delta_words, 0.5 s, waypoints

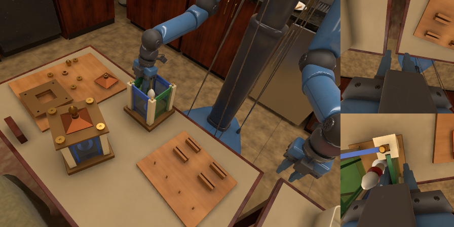R -43 655 664, -14 98 -16, -75 0 66, 28. L 422 545 258, 0 100 0, -76 0 65, 28. Base. Camera 765, 10 77 63, 99 -13 0

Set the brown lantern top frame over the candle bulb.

R up 119 near 1 tipaway 0 open 1 L right 0 B500500500
